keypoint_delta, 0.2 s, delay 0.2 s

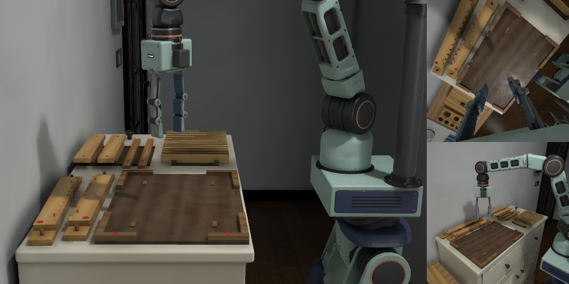R -95 289 1264, 1 100 1, 63 -1 78, 55. Base. Camera 480, 0 25 97, 100 -1 0

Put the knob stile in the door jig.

R442538513483500515512501483 B500500500
